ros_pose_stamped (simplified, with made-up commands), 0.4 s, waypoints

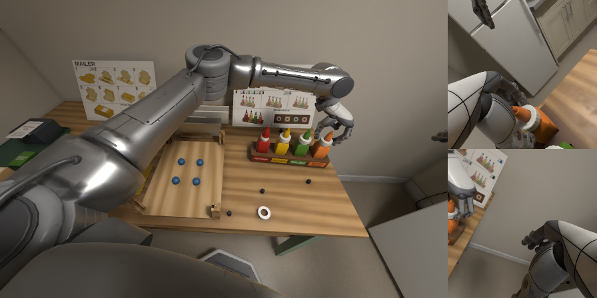R 539 -438 247, 0 0 -100, 100 0 0, 104, tips 9 -10 133, 25 112 135, 6 113 135, -11 113 131. L 642 -210 130, 0 1 -100, -2 100 1, 44, tips 13 -19 134, 27 -79 136, 7 -80 135, -12 -46 60. Base. Camera 130 23 531, 62 22 -75, 33 -94 0
right_pose: {position: {x: 0.5387, y: -0.4383, z: 0.2469}, orientation: {x: -0.707, y: -0.707, z: 0.001, w: 0.001}}
right_gripper: {position: 0.1037}
right_thumb: {thumb_x: 0.0088, thumb_y: -0.0100, thumb_z: 0.1331}
right_index: {index_x: 0.0249, index_y: 0.1123, index_z: 0.1349}
right_middle: {middle_x: 0.0065, middle_y: 0.1127, middle_z: 0.1353}
right_ring: {ring_x: -0.0114, ring_y: 0.1131, ring_z: 0.1313}
left_pose: {position: {x: 0.6416, y: -0.2097, z: 0.1303}, orientation: {x: -0.009, y: 1.000, z: 0.007, w: 0.002}}
left_gripper: {position: 0.0442}
left_thumb: {thumb_x: 0.0134, thumb_y: -0.0194, thumb_z: 0.1341}
left_index: {index_x: 0.0268, index_y: -0.0792, index_z: 0.1355}
left_middle: {middle_x: 0.0069, middle_y: -0.0804, middle_z: 0.1351}
left_ring: {ring_x: -0.0116, ring_y: -0.0464, ring_z: 0.0599}
base: {forward: 0.0000, left: 0.0000, turn_left: 0.000}

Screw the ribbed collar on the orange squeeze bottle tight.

right_pose: {position: {x: 0.5382, y: -0.4397, z: 0.2469}, orientation: {x: -0.707, y: -0.707, z: 0.001, w: 0.000}}
right_middle: {middle_x: 0.0065, middle_y: 0.1127, middle_z: 0.1354}
left_pose: {position: {x: 0.6386, y: -0.2112, z: 0.1306}, orientation: {x: -0.341, y: 0.940, z: 0.003, w: -0.001}}
left_gripper: {position: 0.0434}
left_thumb: {thumb_x: 0.0134, thumb_y: -0.0199, thumb_z: 0.1341}
left_index: {index_x: 0.0266, index_y: -0.0790, index_z: 0.1354}
left_middle: {middle_x: 0.0069, middle_y: -0.0795, middle_z: 0.1351}
left_ring: {ring_x: -0.0116, ring_y: -0.0454, ring_z: 0.0634}
base: {forward: 0.0001, left: -0.0004, turn_left: 0.000}
